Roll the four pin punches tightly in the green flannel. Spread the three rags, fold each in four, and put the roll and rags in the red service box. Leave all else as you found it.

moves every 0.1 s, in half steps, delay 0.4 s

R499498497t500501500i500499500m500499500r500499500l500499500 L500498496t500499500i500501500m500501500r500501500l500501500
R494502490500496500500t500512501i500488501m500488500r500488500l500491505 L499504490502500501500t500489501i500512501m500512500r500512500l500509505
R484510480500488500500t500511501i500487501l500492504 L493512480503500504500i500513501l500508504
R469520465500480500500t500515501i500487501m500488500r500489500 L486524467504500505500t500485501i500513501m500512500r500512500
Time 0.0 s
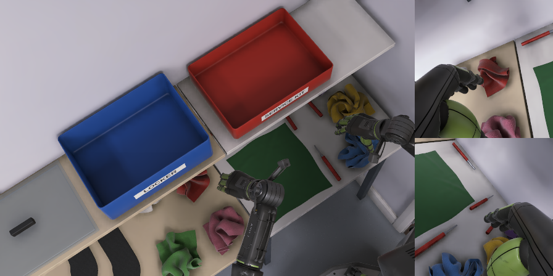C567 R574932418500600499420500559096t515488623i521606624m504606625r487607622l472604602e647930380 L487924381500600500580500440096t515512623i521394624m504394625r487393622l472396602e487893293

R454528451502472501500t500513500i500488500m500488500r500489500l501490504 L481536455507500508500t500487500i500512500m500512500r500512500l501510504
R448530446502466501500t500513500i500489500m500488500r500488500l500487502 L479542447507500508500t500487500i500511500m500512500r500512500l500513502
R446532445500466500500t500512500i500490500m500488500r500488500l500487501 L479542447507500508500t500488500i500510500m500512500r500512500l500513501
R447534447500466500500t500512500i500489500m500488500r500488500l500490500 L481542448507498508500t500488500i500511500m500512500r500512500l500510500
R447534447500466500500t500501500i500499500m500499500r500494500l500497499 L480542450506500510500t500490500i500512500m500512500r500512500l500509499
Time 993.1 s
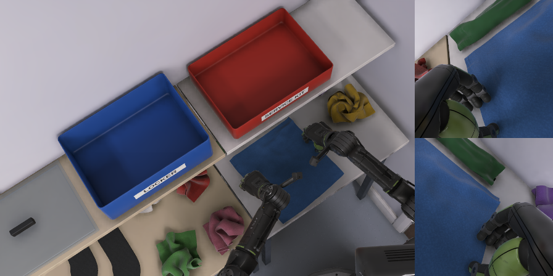C567 R546978433499600500440500580031t515524625i521570625m504570625r487570622l472572610e618937365 L499977397500600500560500420031t515476624i521430626m504430625r487430622l473428609e479919308

hold
hold
hold
Rt500507500i500495500m500495500r500495500l500495500 Lt500495500i500505500m500505500r500505500l500505500
hold
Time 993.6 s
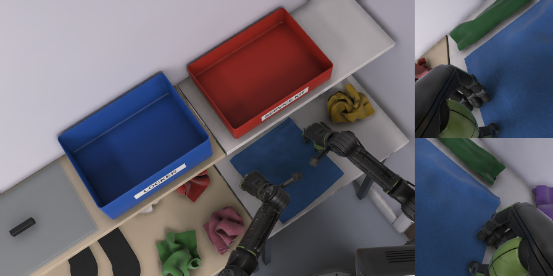C567 R546979433499600500440499580031t515524625i521570625m504570625r487570622l472572610e618937365 L499977397500600501560501420031t515476624i521430626m504430625r487430622l473428609e479919308

Ri500495500m500495500r500495500l500495500 Lt500495500i500506500m500505500r500505500l500505500
Rt500506500i500495500m500495500r500495500l500494500 L500504496t500496500i500506500m500505500r500505500l500505500
Rt500505500i500495500m500495500r500495500l500494500 Lt500496500i500506500m500505500r500505500l500505500
Rt500505500i500495500m500495500r500495500l501494500 Li500506500m500505500r500505500l500505500
R500502496t500506500i500495500m500494500r500495500l501494500 Lt500496500i500506500m500505500r500505500l500505500
Rt500506500i500495500m500494500r500495500l500494500 Lt500496500i500506500m500505500r500505500l500505500
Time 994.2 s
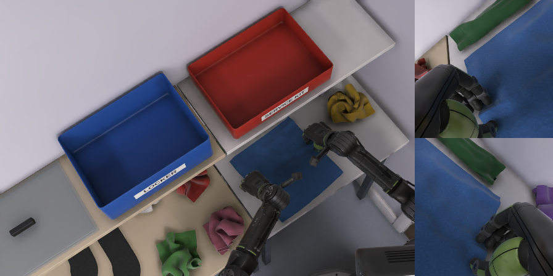C567 R546979433499600500440500580021t515529625i521564625m504565625r487565622l472567610e618937365 L499977397500600501560501420021t515472624i521436626m504435625r487435622l472433609e479919308

R501502498t500506500i500495500m500494500r500495500l500494500 Lt500496500i500506500m500505500r500505500l500505500
Rt500506500i500494500m500494500r500495500l500494500 Lt500496500i500506500m500505500r500505500l500505500
R501504498t500506500i500494500m500494500r500495500l500494500 Lt500496500i500506499m500505500r500505500l500505500
Rt500507499i500494499m500494499r500495500l500494499 Lt500495500i500506498m500505500r500505500l500505500
Rt500503499i500492498m500494499r500494500 Lt500495500m500505500r500506500l501505500
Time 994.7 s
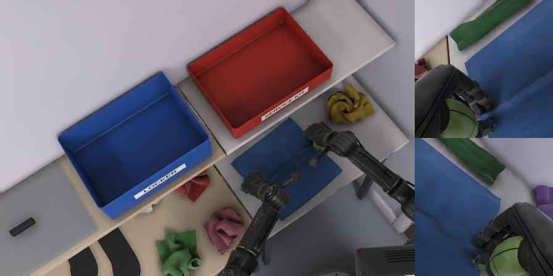C567 R546979433499600500440500580007t515536625i521558626m504557626r487558622l473558610e618937365 L499977397500600501560501420009t515467624i521444626m504443625r487442622l472440609e479919308

R501504498t501514495i499491497m501495498r500495500 Lm500505500r500505500l501505500
Rt503525490i498486494m501493496 Lt501488496i499507498m500503499
Rt504534485i497482492m501491495 Lt502477491i498513495m501505497
Rt504533485 Lt504468485i498518492m501507495
Lt504469486i498518492
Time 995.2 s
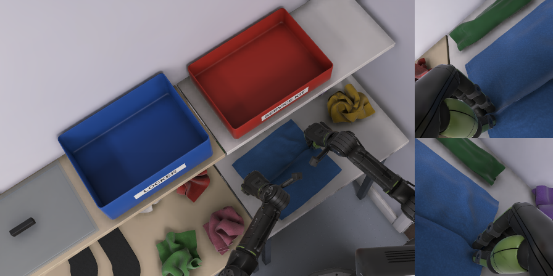C567 R545978433499600500440499580000t515538626i522552626m503551626r487549622l472549609e618937365 L499977397500600501560501420000t515463625i522449625m504450626r487451622l472449609e479919308

hold
hold
hold
hold
hold
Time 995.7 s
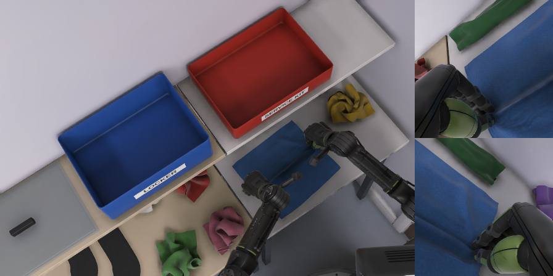C567 R546979433499600500440499580000t514541625i523551626m503550626r487547622l472549609e618937365 L499977397500600501560501420000t514462625i520449626m504451625r487453622l473451609e479919308

hold
R502504497
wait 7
L500502496
L500504496
hold
hold
R502494497 L500494496
R502482497499500497500 L500482496
R501466498 L499468497
R500454496 L499456497
R501450494500502500500 L499452497500502500500
R501450494 L500452496
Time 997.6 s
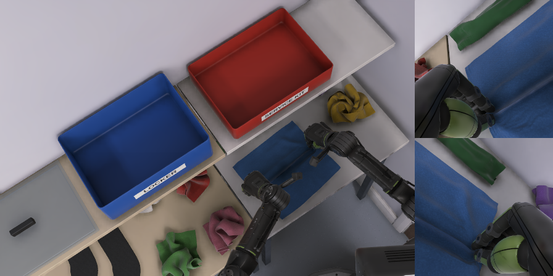C567 R546978433499600500440500580000t514542625i523551626m502550626r487547622l472549609e618937365 L499977397500600500560500420000t514462625i521450626m504452625r487453622l473451609e479919308

R503452495503502499500 L500454496502500501500
R505454491506502501500 L502454497503500502500
R505454487509502505500 L504454493506502506500e486484501
R507456483509502508500 L504454489508504507500e483484497
R508456482509502508500 L503454486509502508500e485490494
